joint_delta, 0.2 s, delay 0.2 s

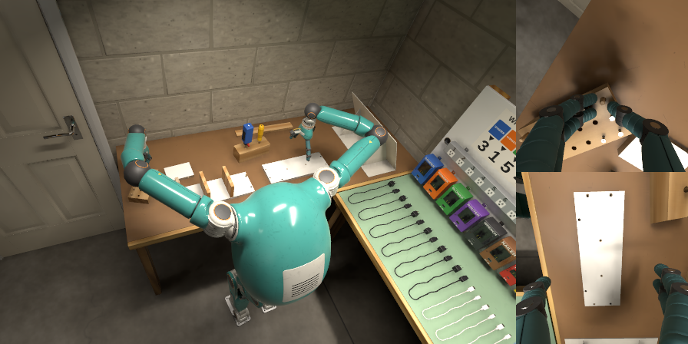R joints 111 103 -74 126 111 -92 52, 370 -323 171, 0 0 -100, 100 -4 0, 126, tips 0 -81 142, 12 80 143, -12 80 143. L joints 116 72 -110 69 -69 73 -45, 592 419 55, 1 7 -100, 50 -86 -5, 14, tips 0 16 145, 12 -15 147, -12 -15 146. Torso joints 429. Base. Camera -438 450 1234, 53 -36 -77, -43 -89 12

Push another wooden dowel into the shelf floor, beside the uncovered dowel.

Rt500500501i500500500m500501500 L500500500500500500500487t500493500i500508500m500506500 B500500500
